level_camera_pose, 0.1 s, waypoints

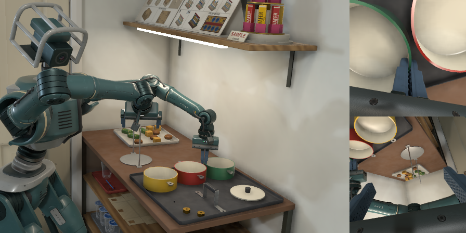R -98 435 1515, -5 70 71, -100 0 -8, 110. L 163 677 1791, 0 100 0, -100 0 10, 2. Base. Camera 725, 1 26 97, 100 -5 0
R476609629495570571400500492110 L541669698500600500400500510002 B500500500

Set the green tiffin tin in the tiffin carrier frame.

L538650699499600500400499497000
